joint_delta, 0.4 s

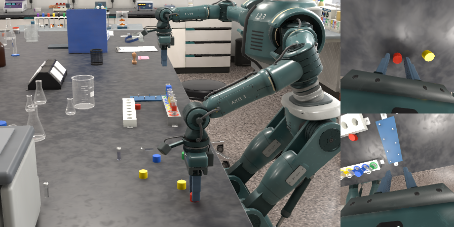R joints 97 83 -97 100 -89 90 -162, 400 -462 163, -1 0 -100, 0 -100 0, 33. L joints 83 77 -108 75 96 -66 -3, 412 556 24, 0 -1 -100, -1 -100 1, 40. Torso joints 301. Base. Camera 600 1770 613, -10 -95 -29, -99 10 0

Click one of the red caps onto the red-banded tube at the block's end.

L495494489493506515498500 B500500500
